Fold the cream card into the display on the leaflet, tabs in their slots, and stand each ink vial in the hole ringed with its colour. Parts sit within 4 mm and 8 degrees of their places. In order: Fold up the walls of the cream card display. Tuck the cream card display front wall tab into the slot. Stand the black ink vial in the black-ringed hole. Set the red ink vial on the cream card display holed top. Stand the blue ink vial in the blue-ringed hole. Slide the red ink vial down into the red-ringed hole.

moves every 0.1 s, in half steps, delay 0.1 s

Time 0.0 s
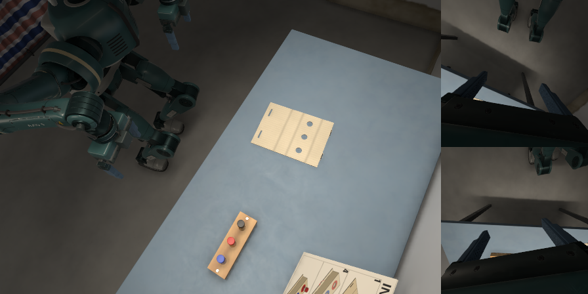C564 R416675332499600500527500596110e342630340 L447674434500600500527500596110e455630508

hold
B503500498
B512499492
B524497484
B535495476
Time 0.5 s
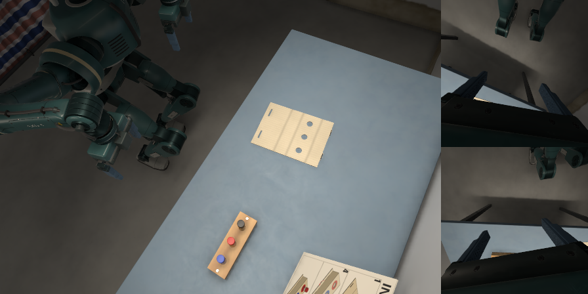C564 R417675329499600500529500596110e344630339 L451674430500600500529500596110e461630504

B545494469
B553493463
B559491459
B563490456
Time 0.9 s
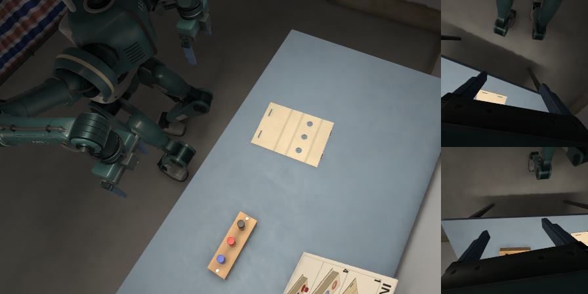C564 R423675315499600500539500592110e351630332 L467674412500600500539500592110e485630484

B565490455
B564491455
B561491457
B556492461
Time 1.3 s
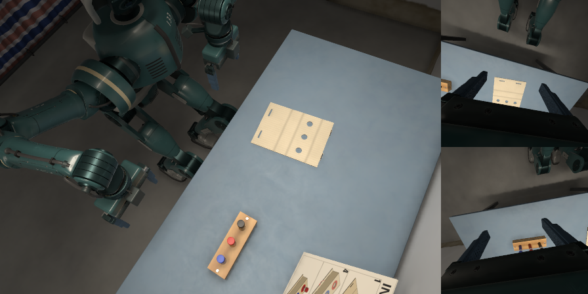C564 R428675296499600500551500586110e359630322 L485674386500600500551500586110e512630455

B550493466
B541494471
B530496478
B519498487
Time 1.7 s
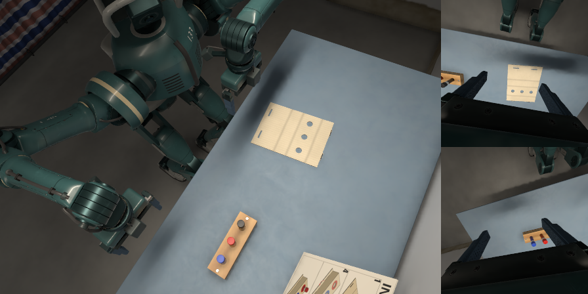C564 R430675283499600501558500581110e364630316 L495674367500600500558500581110e528630434

B508499495
hold
hold
hold
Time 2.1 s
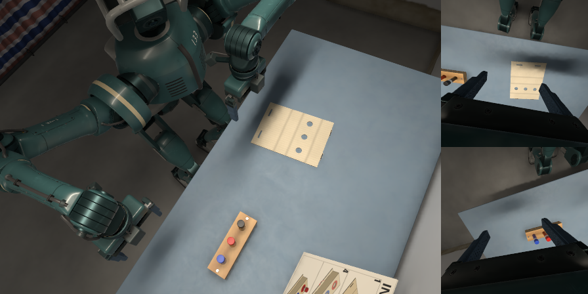C564 R430675282499600500559500581110e364630315 L495674366500600500559500581110e530630432

hold
hold
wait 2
R500500500500502500500
R497502500500504497500
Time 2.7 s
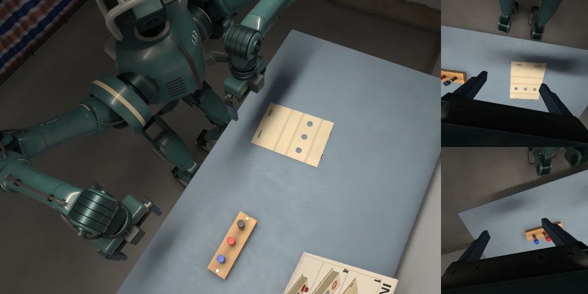C564 R430675282499600500560500580110e364630315 L496674366500600500559500581110e530630432

R494504499502508496500
R492506499504512495500
R492508499504514492500e484510505
R490512497506516491500e480512507
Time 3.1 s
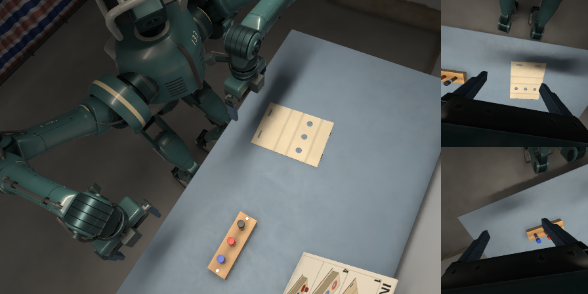C564 R429676281503600502566496575110e361632315 L496674366500600500559500581110e530630432

R489514498507520490500e479516506
R490516500509524488500e475522504
R491516502508526487500e474524505
R494520502509526486500
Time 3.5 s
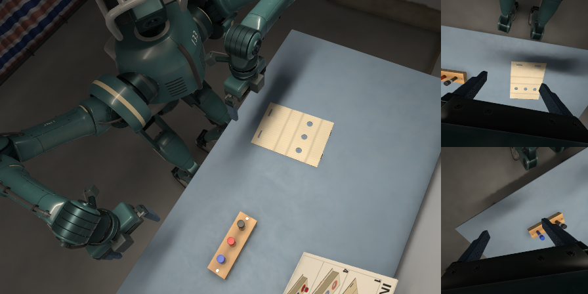C564 R427679281513599507577486563110e356637316 L496674366500600500559500581110e530630432

R497522502514528485500
R501524504518528484500e477536500
R506526508518528484500e478544497
R513528510520530483500e480544497
